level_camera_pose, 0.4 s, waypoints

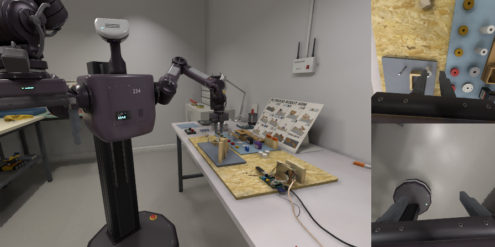R -275 112 321, 0 100 0, -73 0 -68, 110. L 201 322 1104, 1 100 0, 97 -1 23, 25. Base. Camera 410, -1 23 97, 100 3 0
R431528330500600500427500432110 L550580526501600500597499523025 B500500500

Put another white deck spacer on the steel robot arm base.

L572577557500600500597500523028
